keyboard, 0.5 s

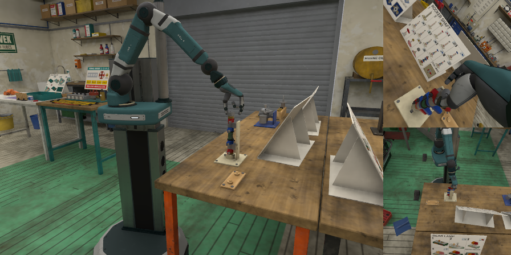R 191 239 1148, -1 100 0, 98 1 -19, 27, tips 17 16 125, 15 72 125, 7 43 74. Base. Camera 471, -1 26 97, 100 2 0

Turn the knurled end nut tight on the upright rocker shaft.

> a31 f1 w4 x8 thumb -2 -2 0
